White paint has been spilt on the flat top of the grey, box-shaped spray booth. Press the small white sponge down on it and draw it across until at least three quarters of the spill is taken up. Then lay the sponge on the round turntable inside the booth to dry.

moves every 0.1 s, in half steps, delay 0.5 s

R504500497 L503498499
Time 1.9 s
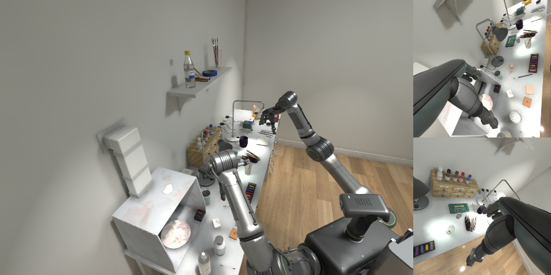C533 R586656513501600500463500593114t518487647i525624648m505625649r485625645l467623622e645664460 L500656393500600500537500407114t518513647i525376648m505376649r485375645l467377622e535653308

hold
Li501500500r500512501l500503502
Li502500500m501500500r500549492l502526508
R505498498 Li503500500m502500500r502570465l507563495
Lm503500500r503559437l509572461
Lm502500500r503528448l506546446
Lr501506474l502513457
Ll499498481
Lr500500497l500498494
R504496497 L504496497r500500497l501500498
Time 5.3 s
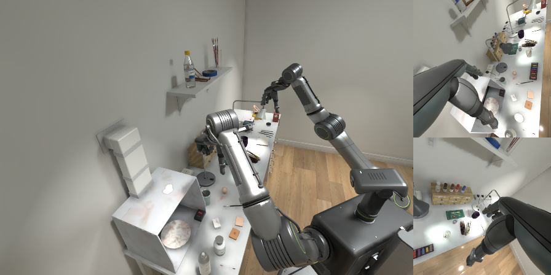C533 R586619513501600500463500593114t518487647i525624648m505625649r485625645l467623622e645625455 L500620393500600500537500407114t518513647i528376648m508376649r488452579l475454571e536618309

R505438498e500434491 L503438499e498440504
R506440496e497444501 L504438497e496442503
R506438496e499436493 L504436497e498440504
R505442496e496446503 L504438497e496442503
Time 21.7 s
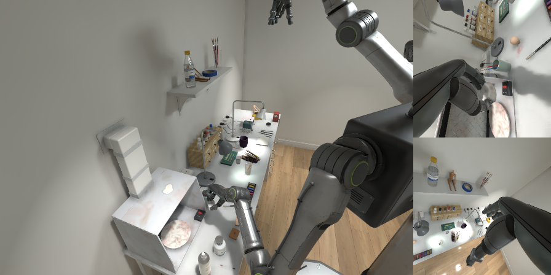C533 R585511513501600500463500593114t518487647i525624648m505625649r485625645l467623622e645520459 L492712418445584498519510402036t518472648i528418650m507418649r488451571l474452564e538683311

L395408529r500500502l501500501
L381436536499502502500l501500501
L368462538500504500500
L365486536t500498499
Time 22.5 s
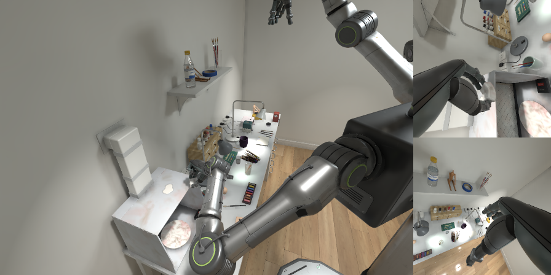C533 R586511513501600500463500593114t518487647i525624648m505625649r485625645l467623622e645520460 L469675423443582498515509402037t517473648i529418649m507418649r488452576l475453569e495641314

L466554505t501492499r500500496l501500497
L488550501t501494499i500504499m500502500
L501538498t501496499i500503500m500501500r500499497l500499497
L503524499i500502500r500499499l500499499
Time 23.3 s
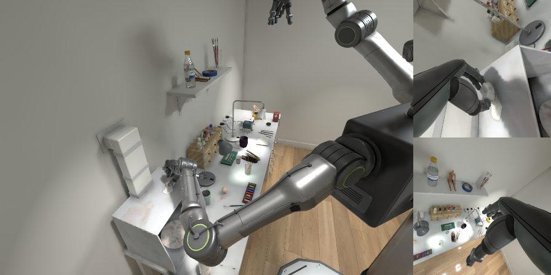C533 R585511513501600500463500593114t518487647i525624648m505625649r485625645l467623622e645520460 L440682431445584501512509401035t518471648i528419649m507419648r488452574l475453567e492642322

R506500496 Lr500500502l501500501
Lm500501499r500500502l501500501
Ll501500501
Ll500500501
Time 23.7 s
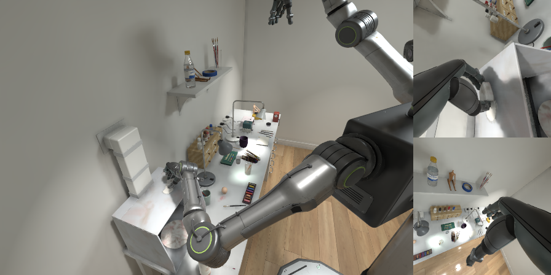C533 R586511513501600500463500593114t518487647i525624648m505625649r485625645l467623622e645520460 L440685431445583501512509401037t517473648i528418649m507418649r488451573l474452566e494644323

Lr500500501
hold
L502500496
L505498491
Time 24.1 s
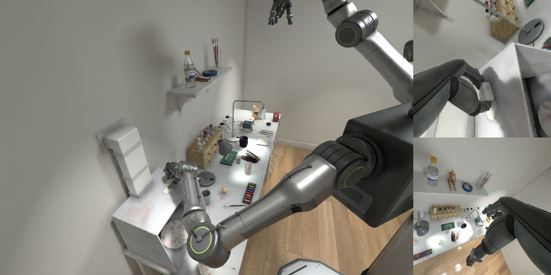C533 R586511513501600500463500593114t518487647i525624648m505625649r485625645l467623622e645520460 L440685431445583501512509401039t517474648i528418650m508417650r488452576l475453568e494644323

L504494484
L505494478l500500501
L506494471
L507496470t500497500
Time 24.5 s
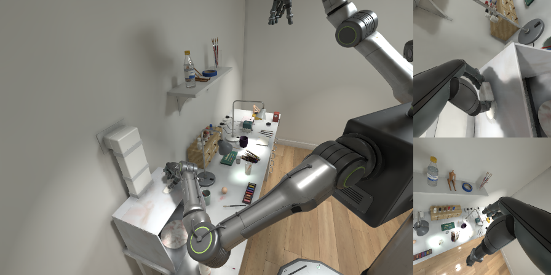C533 R586511513501600500463500593114t518487647i525624648m505625649r485625645l467623622e645520460 L440685431445583501512509401039t517474648i528418650m508417649r488452577l474453569e494644323

L507496468
L507498468
L507498470
L507498470
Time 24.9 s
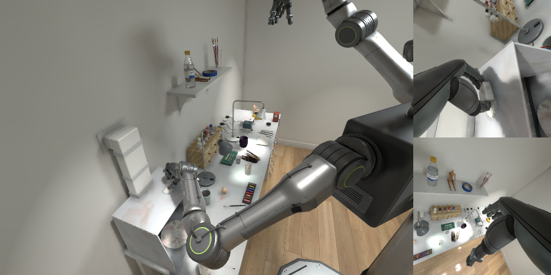C533 R586511513501600500463500593114t518487647i525624648m505625649r485625645l467623622e645520460 L440685430445583501512509401039t518474648i529417650m508417649r488452577l474453569e494643321

L507498470
L507498470
L504498471
L497498471
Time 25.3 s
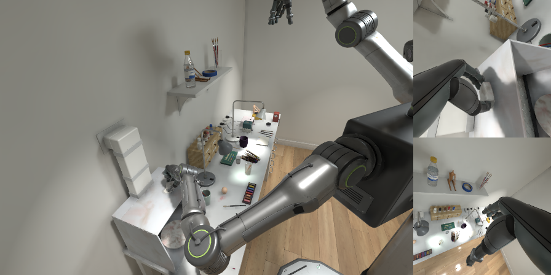C533 R586511513501600500463500593114t518487647i525624648m505625649r485625645l467623622e645520460 L440685425445583501512509401040t517475649i529417650m508417649r488452577l474453570e493639316

L490498475
L483496480
L478496486
L474496493
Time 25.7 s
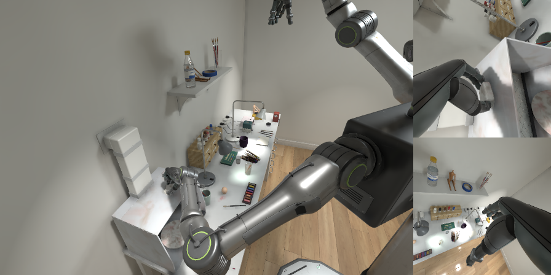C533 R586511513501600500463500593114t518487647i525624648m505625649r485625645l467623622e645520460 L441685421445583501512509401040t517475649i529417650m508417649r488452577l474453570e493635312

L474498498
L475498505
L481498511
L486498518
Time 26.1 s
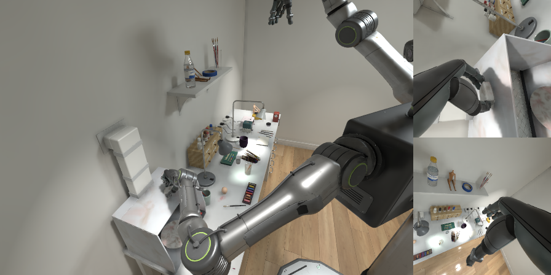C533 R586511513501600500463500593114t518487647i525624648m505625649r485625645l467623622e645520460 L440685417445583501512509401040t517475649i529417650m508417649r488452577l474453570e493631308

L493496523
L497496528
L499496529
L499498529
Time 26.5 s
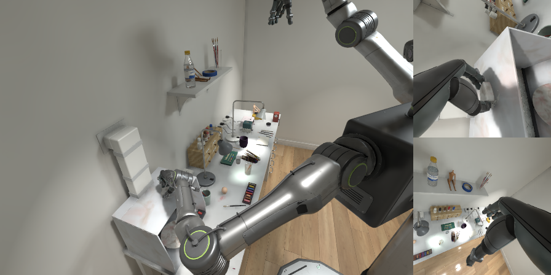C533 R586511513501600500463500593114t518487647i525624648m505625649r485625645l467623622e645520460 L435685416445583501512509401040t517475649i529417650m508417649r488452577l474453570e492630309

L500498527
L500496527
L502496528
L501496530
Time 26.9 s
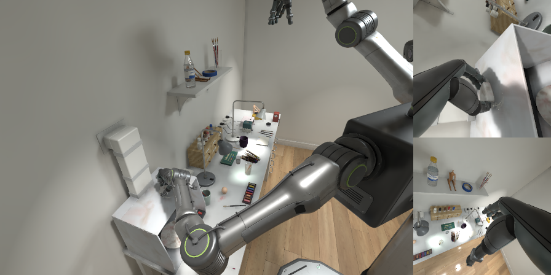C533 R586511513501600500463500593114t518487647i525624648m505625649r485625645l467623622e645520460 L433685420445583501512509401040t517475649i529418650m508417649r488452577l474453570e492633313

L502498528
L503498529
L508498524
L516496517
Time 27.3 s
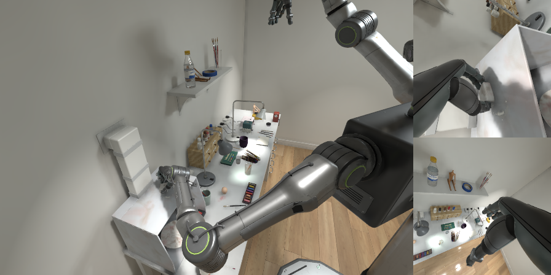C533 R586511513501600500463500593114t518487647i525624648m505625649r485625645l467623622e645520460 L432685424445583501512509401040t517475649i529418650m508417649r488452577l474453570e492637318

L521496506
L525496495
L522498484
L515498476
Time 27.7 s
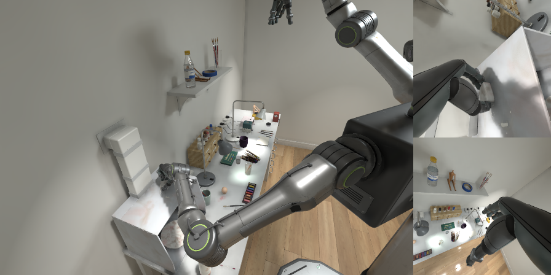C533 R586511513501600500463500593114t518487647i525624648m505625649r485625645l467623622e645520460 L432685429445583501512509401040t517475649i529418650m508417649r488452577l474453570e492641323

L510498471
L507498470
L507498468
L507496470
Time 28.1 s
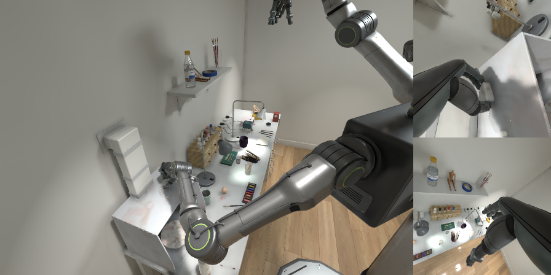C533 R586511513501600500463500593114t518487647i525624648m505625649r485625645l467623622e645520460 L434685431445583501512509401040t517475649i529418650m508417649r488452577l474453570e493643324

L507498468
L507496470
L507498468
L507498470
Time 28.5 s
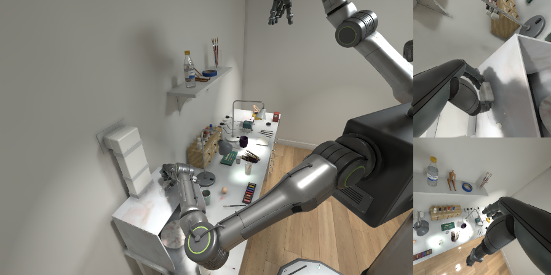C533 R586511513501600500463500593114t518487647i525624648m505625649r485625645l467623622e645520460 L436685427445583501512509401040t517475649i529418650m508417649r488452577l474453570e493640320

L506498471
L505496473
L506498476
L504496479
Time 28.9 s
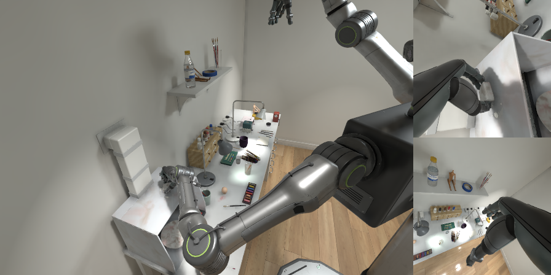C533 R586511513501600500463500593114t518487647i525624648m505625649r485625645l467623622e645520460 L437685423445583501512509401040t517475649i529418650m508417649r488452577l474453570e492636315

L505498482
L506498485
L506494488
L505484491
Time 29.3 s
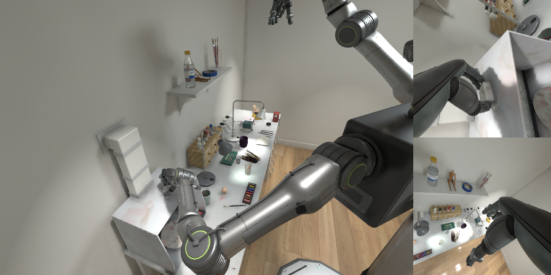C533 R586511513501600500463500593114t518487647i525624648m505625649r485625645l467623622e645520460 L437685419445583501512509401040t517475649i529418650m508417649r488452577l474453570e492632311

L506470492
L513452493
L523442489
L540438482
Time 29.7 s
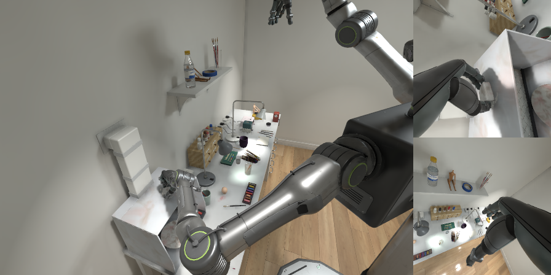C533 R586511513501600500463500593114t518487647i525624648m505625649r485625645l467623622e645520460 L437685416445583501512509401040t517475649i529418650m508417649r488452577l474453570e492629308

L555446476
L561462473
L555478476
L538488483
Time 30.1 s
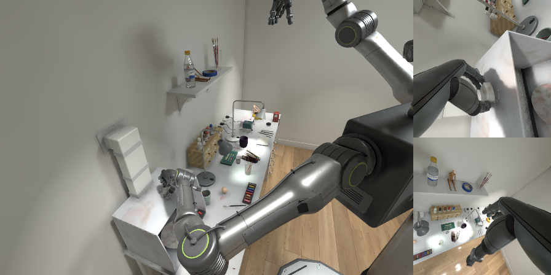C533 R586511513501600500463500593114t518487647i525624648m505625649r485625645l467623622e645520460 L438682415445583501512509401040t517475649i529418650m508417649r488452577l474453570e491624307

L521494490
hold
hold
hold
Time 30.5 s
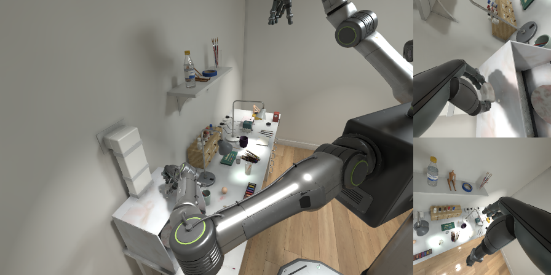C533 R586511513501600500463500593114t518487647i525624648m505625649r485625645l467623622e645520460 L445674412444583501511509401040t517475649i529418650m508417649r488452577l474453570e489609303

hold
hold
hold
L505494496
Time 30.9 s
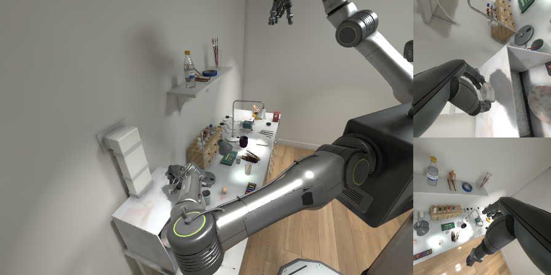C533 R586511513501600500463500593114t518487647i525624648m505625649r485625645l467623622e645520460 L449673410445583501512509401040t517475649i529418650m508417649r488452577l474453570e489604302

hold
hold
L505496496
hold
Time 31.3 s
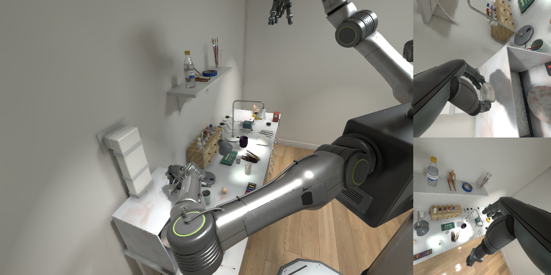C533 R586511513501600500463500593114t518487647i525624648m505625649r485625645l467623622e645520460 L449673410445583501512509401040t517475649i529418650m508417649r488452577l474453570e489603302

hold
hold
L529498488499500502500
L557502477499498502500
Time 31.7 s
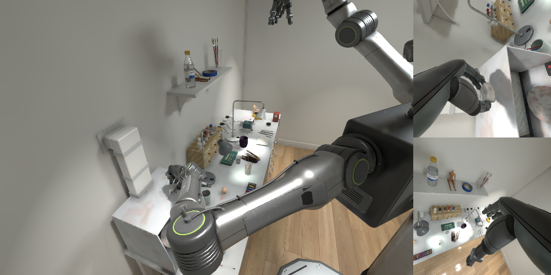C533 R586511513501600500463500593114t518487647i525624648m505625649r485625645l467623622e645520460 L449672410445583501512509401040t517475649i529418650m508417649r488452577l474453570e489603302

L587512466499496502500
L605526457499494502500
L607548449501494503500
L600572445501494503500
